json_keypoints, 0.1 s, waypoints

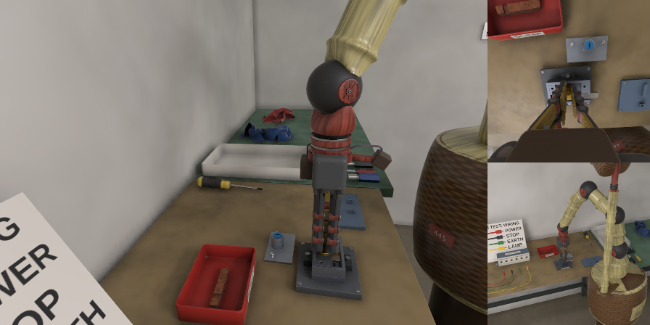R 502 21 66, 0 0 -100, -48 -88 0, 9. Camera 753 448 412, -22 -91 -36, -97 25 -4
{"arm": {"points": [501.8, 21.3, 186.5, 508.5, 33.9, 66.4, 494.7, 8.8, 66.5]}}

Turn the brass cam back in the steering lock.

{"arm": {"points": [501.7, 21.3, 184.5, 506.4, 30.2, 64.5, 496.7, 12.7, 64.5]}}
